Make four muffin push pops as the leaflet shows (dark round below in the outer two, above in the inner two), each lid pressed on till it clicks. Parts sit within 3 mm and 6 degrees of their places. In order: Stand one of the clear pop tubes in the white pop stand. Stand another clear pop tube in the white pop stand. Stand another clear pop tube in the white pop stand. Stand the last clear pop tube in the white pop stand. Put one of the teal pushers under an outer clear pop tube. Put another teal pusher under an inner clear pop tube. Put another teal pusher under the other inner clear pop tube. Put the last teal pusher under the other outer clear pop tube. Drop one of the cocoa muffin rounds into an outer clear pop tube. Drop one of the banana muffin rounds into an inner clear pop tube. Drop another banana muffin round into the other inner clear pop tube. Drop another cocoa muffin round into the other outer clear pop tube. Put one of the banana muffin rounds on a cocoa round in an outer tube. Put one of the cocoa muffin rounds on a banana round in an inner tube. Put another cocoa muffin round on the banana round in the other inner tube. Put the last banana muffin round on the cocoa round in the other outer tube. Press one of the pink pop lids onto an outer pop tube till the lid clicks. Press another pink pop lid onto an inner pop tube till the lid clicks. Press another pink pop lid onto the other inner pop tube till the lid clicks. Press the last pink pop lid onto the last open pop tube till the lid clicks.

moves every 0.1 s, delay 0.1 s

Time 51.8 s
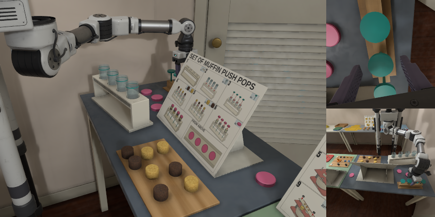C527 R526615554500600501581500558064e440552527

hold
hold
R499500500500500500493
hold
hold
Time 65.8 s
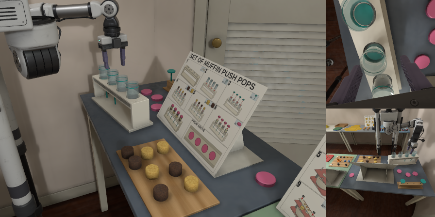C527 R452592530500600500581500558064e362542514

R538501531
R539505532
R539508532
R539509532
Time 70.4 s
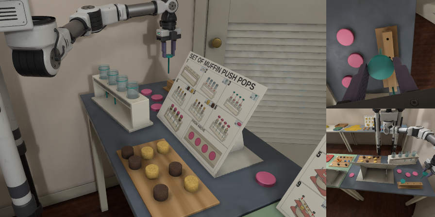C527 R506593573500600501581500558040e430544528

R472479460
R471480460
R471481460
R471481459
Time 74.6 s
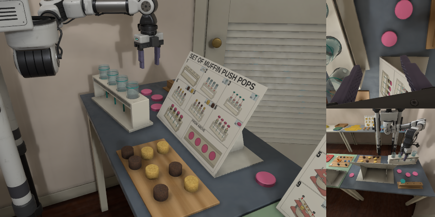C527 R490590522500600500577500564064e400536528

R550505522501497499500
R550507522501497499500
R550509522501497500500
R550513522501497500500
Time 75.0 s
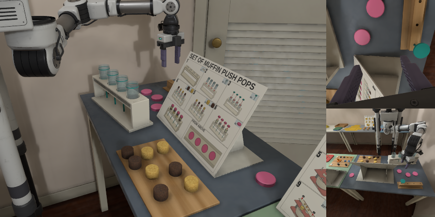C527 R512591531500600500574500568064e422538528

R547517521501497499500
R535524516500497499500
R522531510
R511533505501499499500
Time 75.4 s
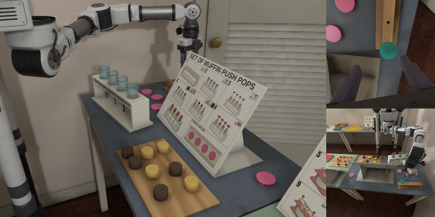C527 R531598540499600500571501571064e442543525

R503532502
R500520501
hold
R500500500
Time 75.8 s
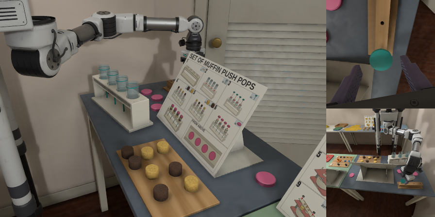C527 R533610541500600500570500571064e444549525

hold
R500501500
R500506501
R500511501
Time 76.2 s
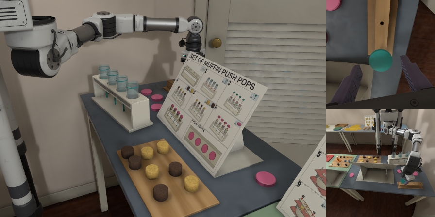C527 R533611541500600501570499571064e444549525

R500513501
R500512500
R500508500
hold
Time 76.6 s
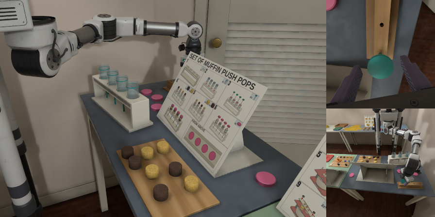C527 R533616541500600500570500571064e444552525

hold
R500499500500500500493
hold
R500500500
hold
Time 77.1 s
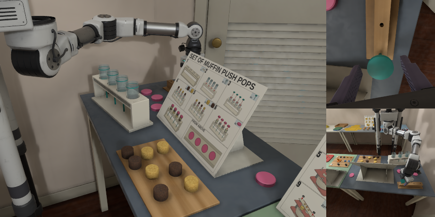C527 R533616541500600500570499571064e444552525

hold
R500500500500500500493
hold
R500500500500500500493
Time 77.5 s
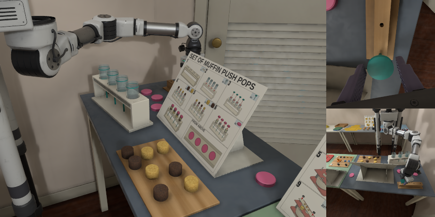C527 R533616541500600500570499571050e444552525

hold
R500500500500500500493
hold
hold
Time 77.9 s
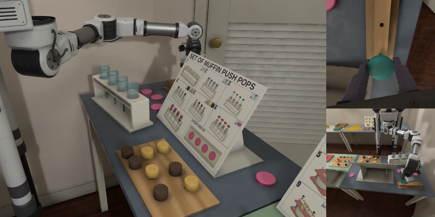C527 R533616541500600500570499571041e444552525

R500498500
R500486500500500500493
R500472500500500500504
R499461499
R497457497
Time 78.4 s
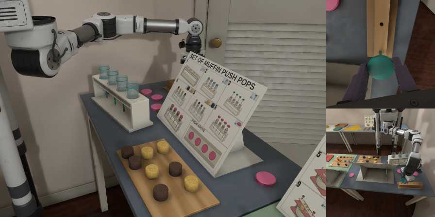C527 R533610541500600500570499571040e444549525

R487462489500501501500
R476469481500503501500
R468473475500503500500
R464475472499503500500
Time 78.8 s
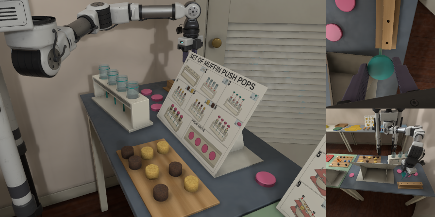C527 R528594537500600501571499570040e438540525

R462477469499503501500
R461478469499503501500
R461479469499503501500
R461480468499503500500
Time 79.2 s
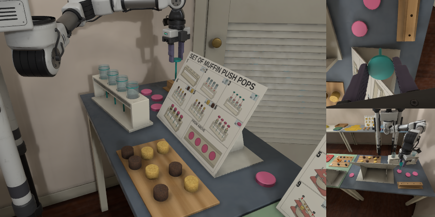C527 R512584524500600501574499567040e422533527

R460481468499503500500
R460482468500503501500
R460484468500503501500
R460486467499503501500
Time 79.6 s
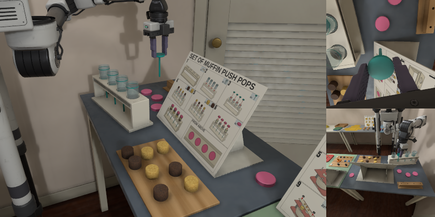C527 R496576511500600501577499564040e407527526

R459488467499503501500
R460491468499503501500
R468499474499503500500
R478507482499502500500
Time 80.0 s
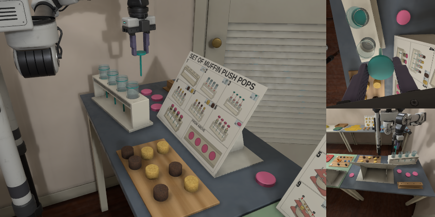C527 R479570497500600501580499560040e393525523

R489507491
R496503497
hold
hold
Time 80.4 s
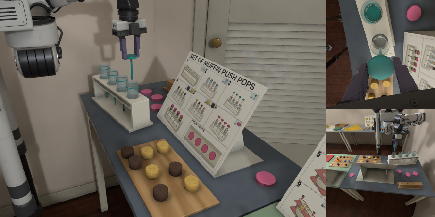C527 R473572492500600500581500558040e389526522

R500511500
R499524500
R499535500
R500540500
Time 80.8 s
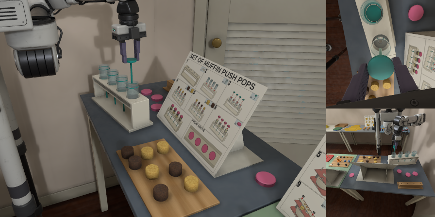C527 R472577492500600500581500558040e388529523

R501535500
R500525500
R500519500
R500516500500500500524
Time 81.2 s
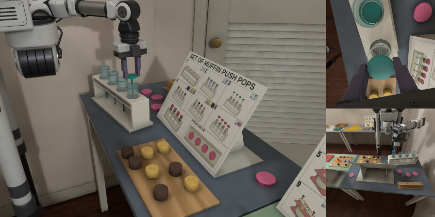C527 R472592492500600500581500558040e388535525

R500509500
hold
hold
hold
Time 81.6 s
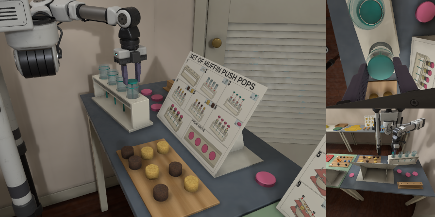C527 R472596492500600500581500558040e389537525

hold
hold
hold
hold
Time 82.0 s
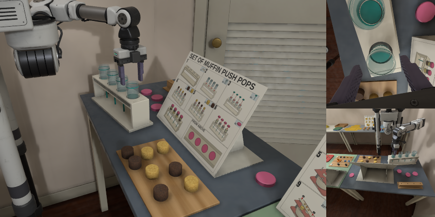C527 R472596492500600500581500558064e389537525

hold
hold
R503493494501502500489
R507488485502504501500
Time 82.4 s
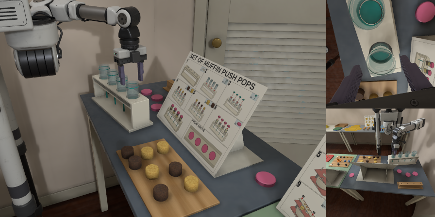C527 R472596492500600500581500558064e389537525

R512492471502507502500
R515500460502508502500
R515507454503509502500
R513511454503509501500
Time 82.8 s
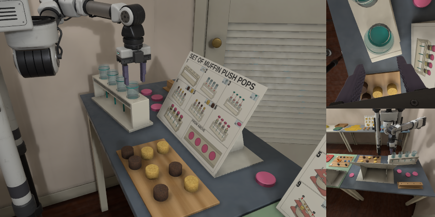C527 R477593481498600503586500551053e402531527

R511514454502508501500
R509517454502508501500
R506519455503509501500e562501488
R503520455503509501500e564517488
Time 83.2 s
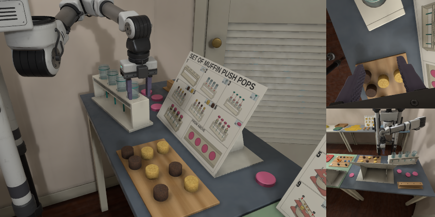C527 R482599461497600508592500540053e427527524

R501521456503509501500e564520483
R500523456503508501500e562512476
R498524457503508501500
R496526458503509501500
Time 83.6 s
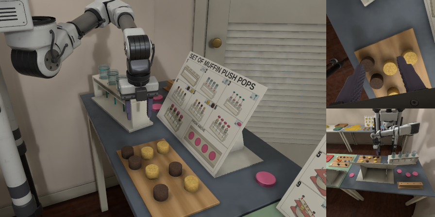C527 R483607444496599514596500529053e455533516

R494529460503509501500
R493530464502508501500
R494529474502507500500
R496524485502505500500
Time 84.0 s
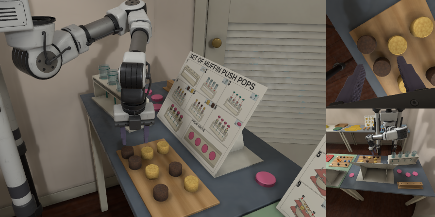C527 R481621424497598520599500515053e478538499

R498514493501503500500
hold
hold
hold
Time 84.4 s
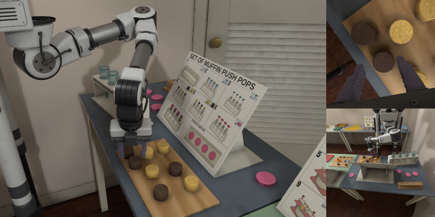C527 R480628420498598522600500510053e485541493

hold
R503508501499500500497
R504516502
R503519502
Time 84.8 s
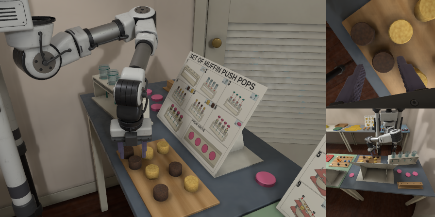C527 R480629420498598521600500510053e484542493

R501517500500500500497
R500510500
R500503500500500500497
R500500500
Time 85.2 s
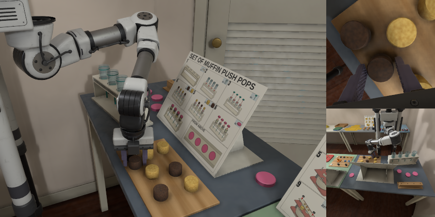C527 R481635421497598521600500510047e485546493

R500500500500500500497
hold
R500500500500500500497
hold
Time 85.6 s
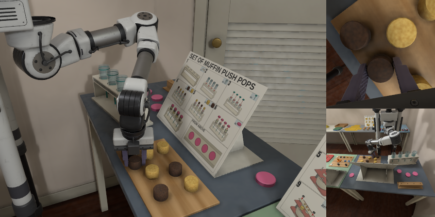C527 R481636421497598521600500510041e485546493

R500500500500500500497
hold
hold
R500500500500500500497
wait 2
R500500500500500500497
hold
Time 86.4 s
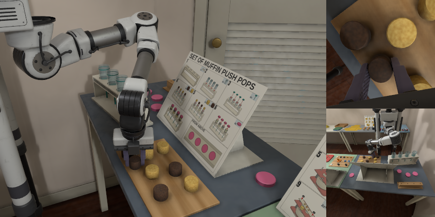C527 R481636421497598521600500510035e485546493

hold
R500489500
R500477501500499500497
R500465508500497500500
R501458515500495500500e477476521
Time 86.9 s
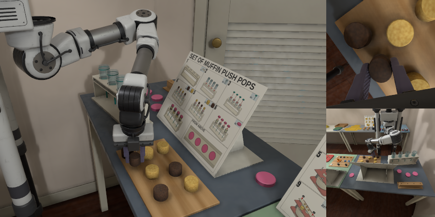C527 R481631421498598521599500510033e484543494

R501456524500495500500e468475527
R501459531501495500500e461476532
R501464538501495500497
R500468542500495500500
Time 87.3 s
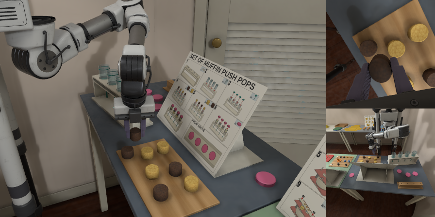C527 R481613430497598520598500517032e471532505

R499471544500495500500
R497474546501495500500
R496478548501495500500
R494480549500495501500
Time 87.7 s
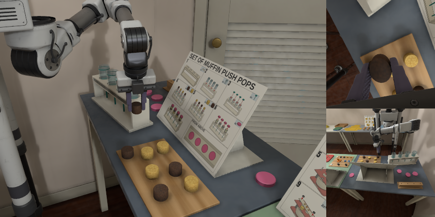C527 R481601446495598520597500524032e447527518

R492482549500495501500
R491484549501495500500
R489486549501495500500
R486487549501495500500
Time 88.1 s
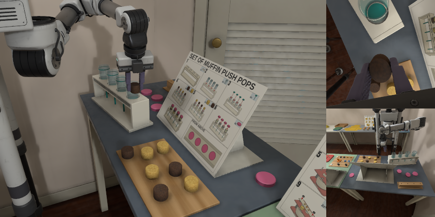C527 R478593467493598519595500531031e421528526

R484489549501495500500
R483490549501494500500
R481492548500494500500e449495489
R479493547500495500500e451492485
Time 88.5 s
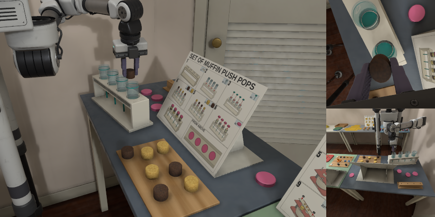C527 R471587491492598519592500539031e398532526

R476494547501495500500
R475496546501495500500
R473497545501495500500
R472498544501495500500e466498482
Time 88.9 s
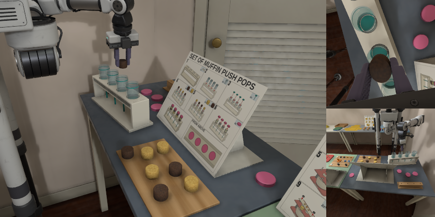C527 R460584511491598518589500546031e378532520

R470500542500495500500e467490478
R468502542500495501500
R467506540501495500500
R468510538501495500500
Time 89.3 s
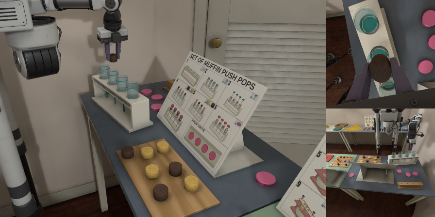C527 R449584528489598518586500552031e364531512

R474514529500496500500
R482515519500497500500
R491511510
hold
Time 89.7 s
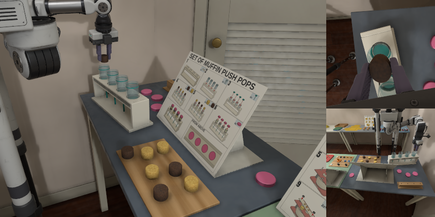C527 R436590543488598517582500558031e356536508

hold
hold
hold
hold
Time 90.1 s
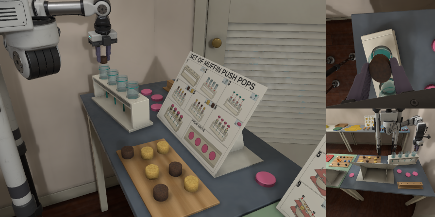C527 R435591543488598517582500558031e355537508

R501500499
hold
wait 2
R499504500
R498509501
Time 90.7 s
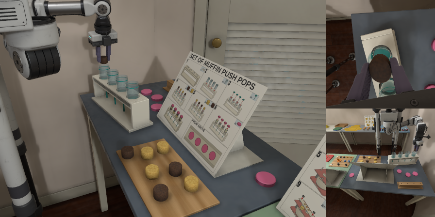C527 R435591543488598517582500558031e356537508

R498511501
R499510500500500500503
R500506500
hold
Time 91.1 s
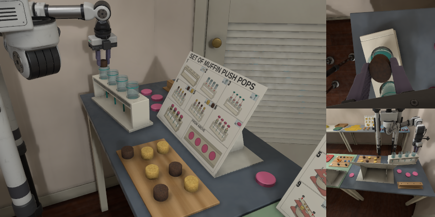C527 R435595543488598517582500558031e355539508

hold
R500500500500500500506
hold
hold
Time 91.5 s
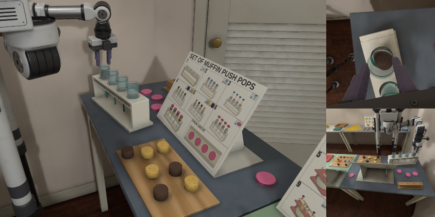C527 R435595543488598517582500558038e355539508

hold
R500500500500500500503
hold
hold
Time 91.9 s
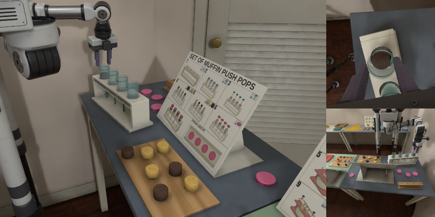C527 R435595543488598517582500558041e355539508

hold
R500500500500500500512
hold
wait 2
R507494489500497500500
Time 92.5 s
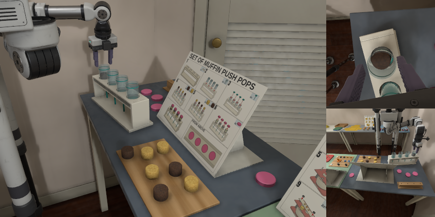C527 R435595543488598517582500558053e355539508

R514489478500495500500
R521488467500493500500
R526490459500492500500
R529493456500492501500
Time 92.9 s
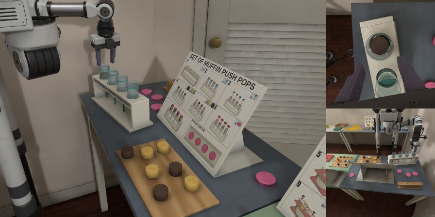C527 R439592537487598517579500562053e359536510

R529495455499492501500
R528497455499491500500
R528498455500491499500
R529500455500491500500
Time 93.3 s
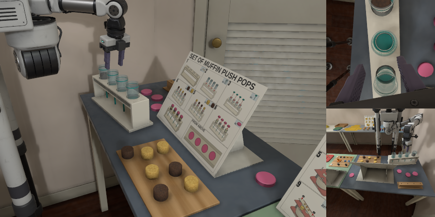C527 R453589516484598515569500572053e372529516

R529501455499492500500
R529503455499492500500e549491512
R529504455499491500500e553505515
R529505455499491499500e557507511
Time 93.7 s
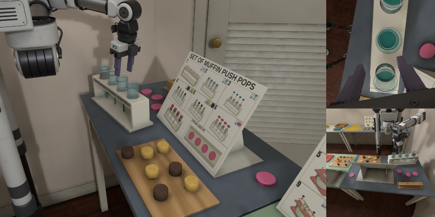C527 R465589497483598513559500580053e392523522

R529507456500491499500e556499505
R528508456500491500500e559504503
R528511456499492500500e561514501
R528514457499492500500e559512496
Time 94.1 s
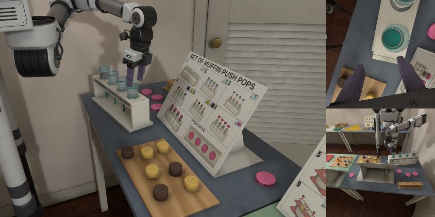C527 R478592477481598511548499588053e417525525

R528516457500491500500e558505489
R527519458500491499500
R526523460500492499500
R524528463499492499500
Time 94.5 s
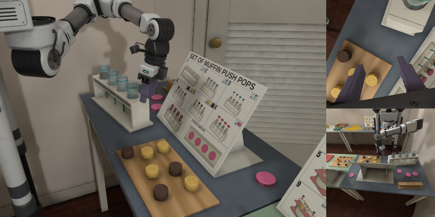C527 R490599459480598508536499593053e443528521

R522533466499492500500
R518540472499491500500
R514544478500491499500
R509540487500493499500
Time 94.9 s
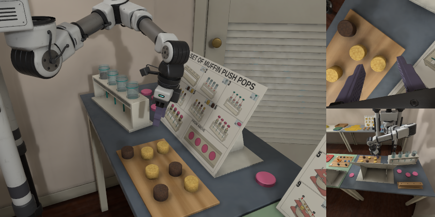C527 R499614444479598506524500597053e462535513

R504532494500495499500
R501518498
R500506499
hold
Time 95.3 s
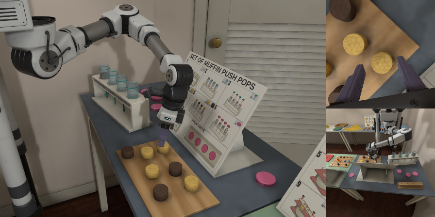C527 R502627440479598504516499599053e468542510

hold
hold
R500500501
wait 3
R500508501500500500497
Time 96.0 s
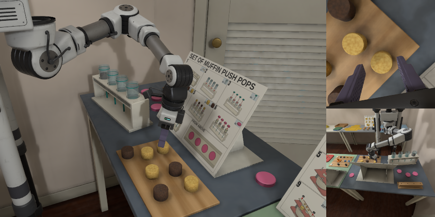C527 R502627441480598504517499599053e468542510

R501517502
R501519502
R500516501
R500509500499500500497
